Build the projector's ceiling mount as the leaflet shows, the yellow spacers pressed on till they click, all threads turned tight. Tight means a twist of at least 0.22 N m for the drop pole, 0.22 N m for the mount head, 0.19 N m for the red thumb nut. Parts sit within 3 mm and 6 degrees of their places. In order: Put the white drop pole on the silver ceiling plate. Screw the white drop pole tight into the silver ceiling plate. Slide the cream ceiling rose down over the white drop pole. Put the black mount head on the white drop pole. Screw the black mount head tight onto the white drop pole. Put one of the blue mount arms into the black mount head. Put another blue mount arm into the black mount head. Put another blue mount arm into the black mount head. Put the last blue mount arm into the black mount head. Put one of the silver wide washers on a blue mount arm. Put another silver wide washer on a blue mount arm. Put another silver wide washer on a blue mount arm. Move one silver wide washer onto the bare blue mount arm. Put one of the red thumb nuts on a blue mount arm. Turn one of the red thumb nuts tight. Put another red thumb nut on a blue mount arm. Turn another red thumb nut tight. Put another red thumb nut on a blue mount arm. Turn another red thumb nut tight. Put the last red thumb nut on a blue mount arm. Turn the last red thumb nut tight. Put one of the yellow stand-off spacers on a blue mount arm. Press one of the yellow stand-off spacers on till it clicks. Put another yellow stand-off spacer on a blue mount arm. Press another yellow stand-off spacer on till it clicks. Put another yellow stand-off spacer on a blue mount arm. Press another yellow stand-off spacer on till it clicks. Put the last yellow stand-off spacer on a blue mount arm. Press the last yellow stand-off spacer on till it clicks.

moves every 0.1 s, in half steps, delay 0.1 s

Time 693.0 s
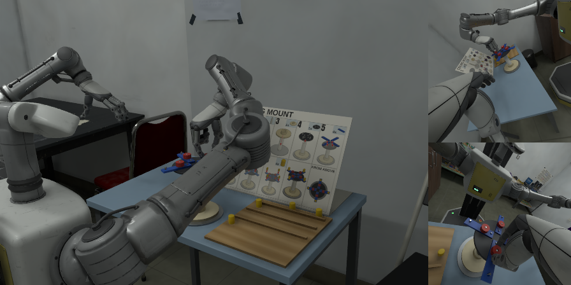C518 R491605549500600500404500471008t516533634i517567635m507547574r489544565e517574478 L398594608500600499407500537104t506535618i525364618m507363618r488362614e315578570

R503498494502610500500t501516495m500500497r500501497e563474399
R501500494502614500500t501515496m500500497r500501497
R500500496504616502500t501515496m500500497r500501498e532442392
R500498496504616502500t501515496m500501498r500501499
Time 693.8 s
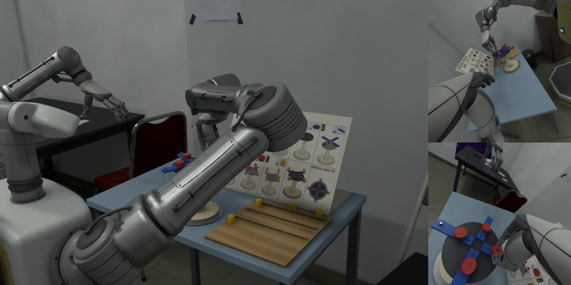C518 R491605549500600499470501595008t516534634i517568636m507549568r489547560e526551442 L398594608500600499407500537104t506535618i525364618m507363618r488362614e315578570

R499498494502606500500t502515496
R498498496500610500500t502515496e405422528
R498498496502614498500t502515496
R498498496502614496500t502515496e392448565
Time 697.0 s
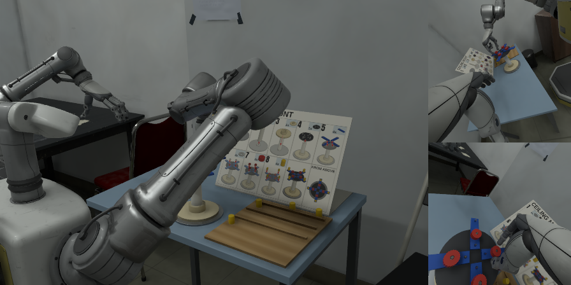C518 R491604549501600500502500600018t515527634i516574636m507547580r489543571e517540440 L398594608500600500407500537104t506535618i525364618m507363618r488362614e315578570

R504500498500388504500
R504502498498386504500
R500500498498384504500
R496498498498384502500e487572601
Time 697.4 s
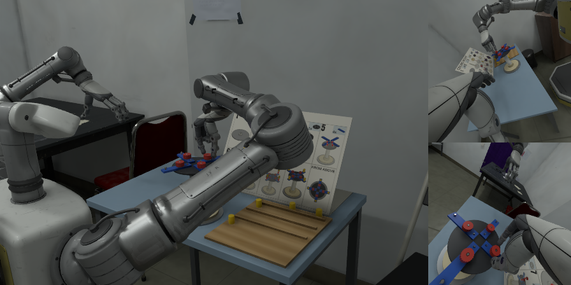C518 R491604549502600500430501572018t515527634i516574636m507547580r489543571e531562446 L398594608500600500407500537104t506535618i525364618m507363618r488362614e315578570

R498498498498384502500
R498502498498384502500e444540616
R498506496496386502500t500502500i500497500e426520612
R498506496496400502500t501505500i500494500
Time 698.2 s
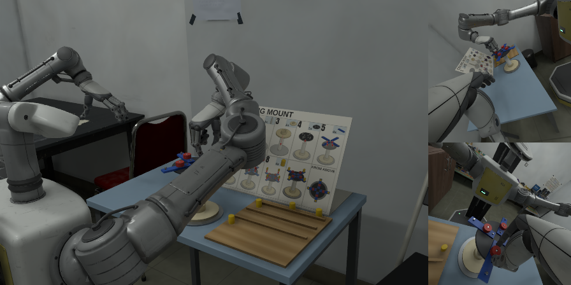C518 R491605549499600501412500452010t515532635i517569636m507547580r489543571e514575481 L398594608500600500407500537104t506535618i525364618m507363618r488362614e315578570

Rt500509497i501488496m500500497r500501498
R498500496t501514496i503483495r500500497
Rt501514496i503483495m500500496r500500497
R500500496500504500500t501515495m500500497r500500497
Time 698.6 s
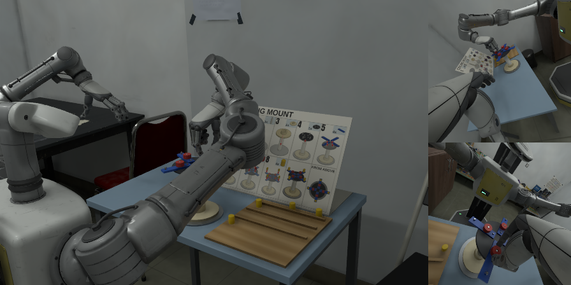C518 R491605549500600500412500452008t516533634i517567635m507547577r489543569e514575481 L398594608500600500407500537104t506535618i525364618m507363618r488362614e315578570

R502500496500530500500t501515495m500500497r500500497
R502500496500560500500t501515495m500500497r500500497e540492455
R502500496500588500500t501515496m500500497r500501497
R503498494502606500500t501515496m500500497r500501497
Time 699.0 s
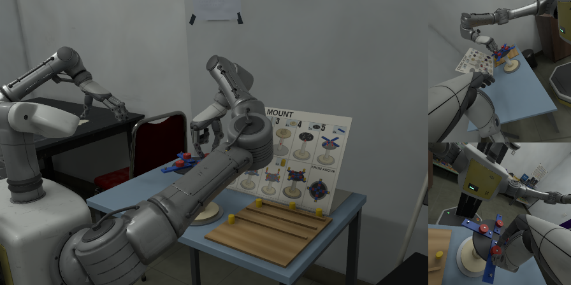C518 R491605549500600500402500478008t516533634i517567636m507548573r489544565e518574477 L398594608500600500407500537104t506535618i525364618m507363618r488362614e315578570

R503500494502614500500t501515496m500500497r500501497e560470393
R503500494502616502500t501515496m500500497
R501500494502616502500t501515496m500500497r500501498e523438396
R501500494504614500500t501515496m500501498
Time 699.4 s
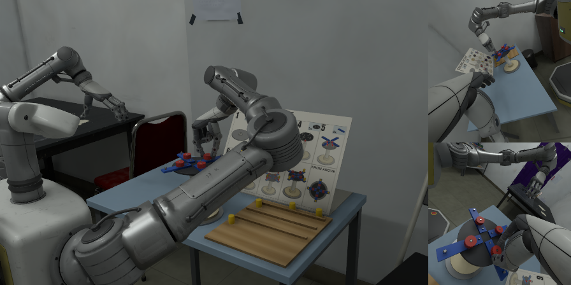C518 R491605549501600499422502563008t516533634i517567636m507548569r489545561e530564451 L398594608500600499407500537104t506535618i525364618m507363618r488362614e315578570

R501500494504610500500t501515496r500502499e474406425
R501500494504606500500t501514496
R499500494502606500500t501514496
R499500494502606500500t501514496
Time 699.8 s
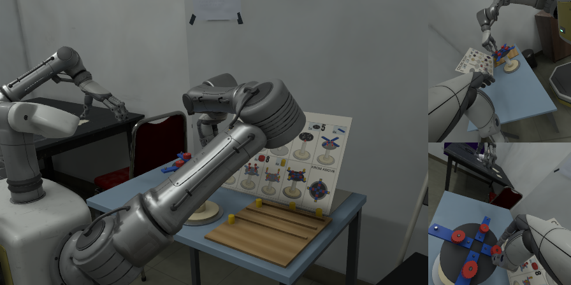C518 R491605549500600499479501598008t516534634i517568636m507549568r489547560e525549441 L398594608500600499407500537104t506535618i525364618m507363618r488362614e315578570

R499500494502606500500t501514496e424426515
R499500494502610498500t501514496i502483494
R498500496500614498500t501514496e403442558
R498498496500616498500t501513496
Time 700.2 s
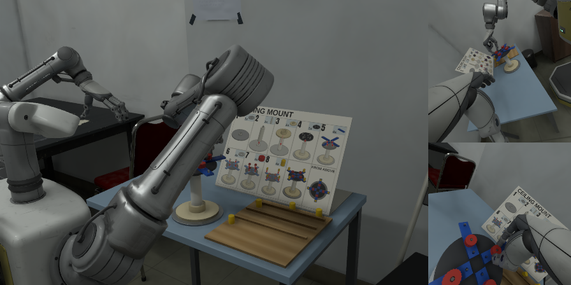C518 R491605549499600500553501585008t516534634i516568636m507549568r489547560e510534442 L398594608500600500407500537104t506535618i525364618m507363618r488362614e315578570

R498498496500616498500t501514496
R498498496500618496500t501514496e390482591
R498498496498616498500t501514496
R498498496498616498500t501514496e405518596
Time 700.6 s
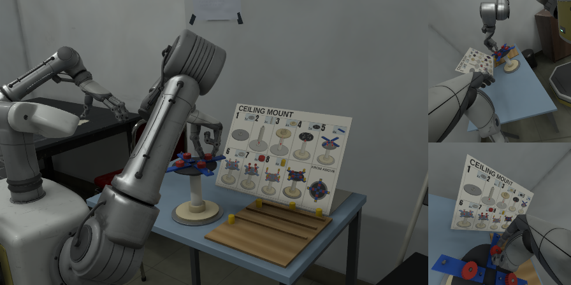C518 R491605549499600501598501519009t516533634i516567635m507549568r489547560e490527457 L398594608500600500407500537104t506535618i525364618m507363618r488362614e315578570

R498498496498614498500t501515496
R498498496498616498500t501515495
R498498498498606500500t501515495
R498498498498588500500t501515495i502485495e468554569
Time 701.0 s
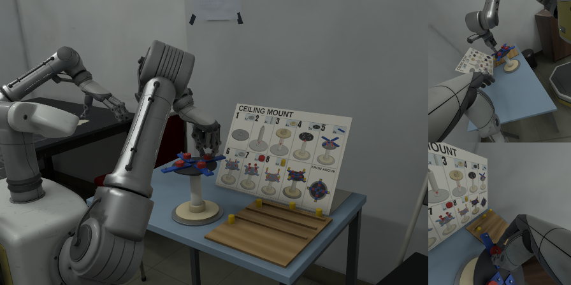C518 R491605549500600501581501441009t516533634i517567635m507549568r489547560e475532474 L398594608500600500407500537104t506535618i525364618m507363618r488362614e315578570

R498498498498560500500t500507498i501493498
R498496496t500500501i500499500
R500494496500508500500t500499500i500501500
Rt500499500
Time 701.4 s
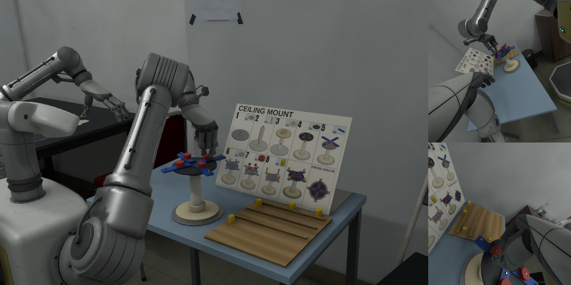C518 R491605549500600500556500417011t515532635i516569636m507549568r489547560e471539483 L398594608500600500407500537104t506535618i525364618m507363618r488362614e315577570

R498494498500482500500
R498494498500452500500t500499500i500501500
R500494496500422500500t499496500i500505500m500500501r500499501
R501496494500402500500m500498504r500498505e528454436
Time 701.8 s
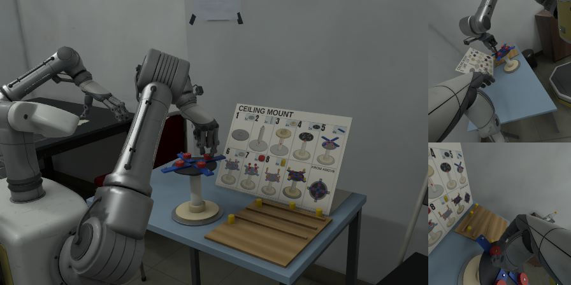C518 R491604549500600500578500437014t515530634i516571636m507549568r489547560e473534478 L398594608500600499407500537104t506535618i525364618m507363618r488362614e315577570

R501496494502390500500m500498507r500497507
R500498496502386500500m500500506r500498507
R500498496502386500500m499500507r500499505e578478416
R500500496502384500500m499500505r500500504
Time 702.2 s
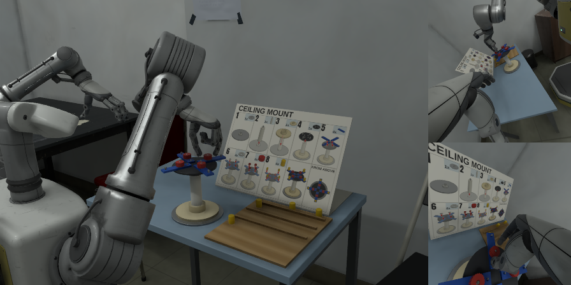C518 R491604549500600499600500501018t515527634i516575636m507547575r489544568e480527466 L398594608500600500407500537104t506535618i525364618m507363618r488362614e315578570

R500498496502384500500e600510418
R500500496502386502500m500500502r500500501
R500500496502386502500e608544431
R502500496502386502500
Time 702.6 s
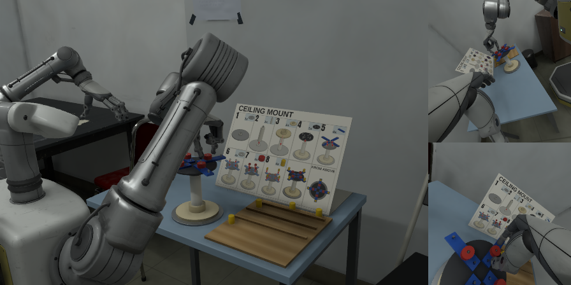C518 R491604549501600499567500574017t515527634i517575636m507546580r489544571e500528449 L398594608500600500407500537104t506535618i525364618m507363618r488362614e315578570

R502498496500386502500
R502500498500390502500m500501500
R502498500502392502500e596614504
R504500500502392504500
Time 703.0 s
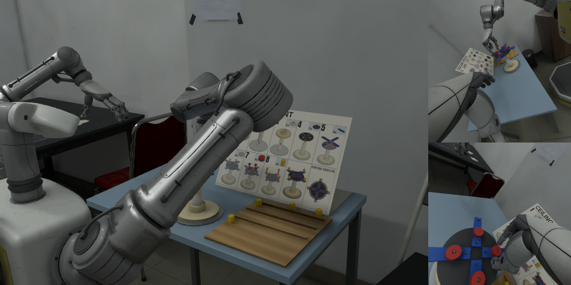C518 R491604548502600499494501600018t515527634i517575636m507547580r489544571e518541439 L398594608500600500407500537104t506535618i525364618m507363618r488362614e315578570

R508502497500390504500
R502500498498388504500
R498498498498386502500
R496498498498384502500
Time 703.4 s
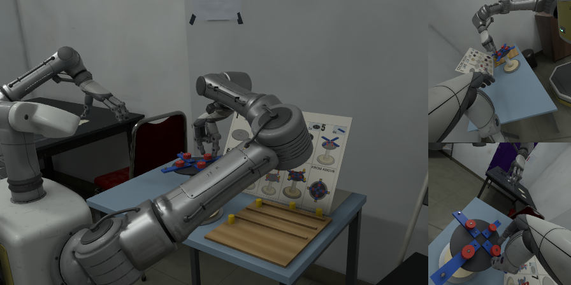C518 R491604549502600501419501558018t515527634i517575636m507547580r489544571e531567452 L398594608500600500407500537104t506535618i525364618m507363618r488362614e314577570

R498500498498384502500e458552615
R498504498496384502500
R498506498496392502500t501503500i500496500e424516608
R496508496496406502500t501505500i500494500
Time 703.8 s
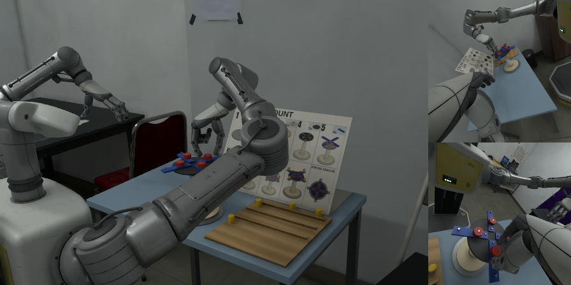C518 R491605549501600501400501491018t515527634i517575636m507547580r489544571e525574468 L398594608500600500407500537104t506535618i525364618m507363618r488362614e314577570

R498504496498432500500t501505500i500494500
R498502496498466500500t501504500i500494500
Rt500500499i500498500
R500500496498498498500t500505499i501493498
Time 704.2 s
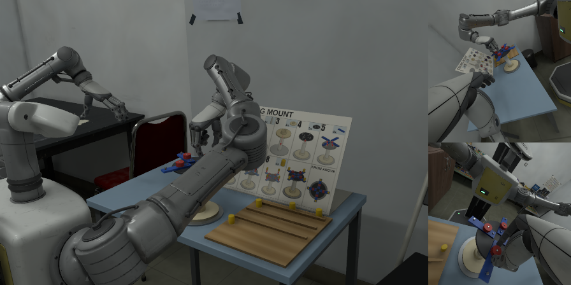C518 R491606549499600501412500453011t515531635i516569636m507547580r489544571e515576481 L398594608500600500407500537104t506535618i525364618m507363618r488362614e315577570

R500500496t501512497i502487496m500500497r500500497
Rt501514496i502486495
Rt500508498i501492497m500500497r500500497
Rt500506498i501494498m500500497r500500497
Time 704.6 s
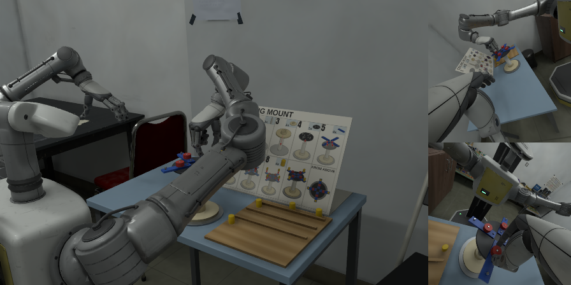C518 R491606549500600500412500453009t516532634i517568635m507547577r489544568e514576481 L398594608500600500407500537104t506535618i525364618m507363618r488362614e315577570

Rt500506498m500500497r500500497
Rt500506499m500500497r500500497
Rt500506499m500500497r500501497
hold
